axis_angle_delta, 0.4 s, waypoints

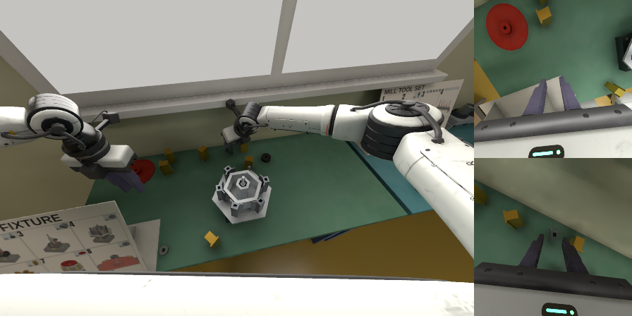R 625 32 99, 42 26 -87, 53 -85 0, 44. L 363 315 176, 0 0 -100, 0 -100 0, 31. Base. Head 1 52. Camera 145 1 604, 62 1 -79, 2 -100 0

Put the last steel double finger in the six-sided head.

right position: 1.8 1.1 -3.5; rotation: 0.26 -0.04 0.97 0.3
left position: 0.0 0.0 0.0; rotation: 0.23 -0.37 0.90 0.9
base: 0.0 0.0 0.0
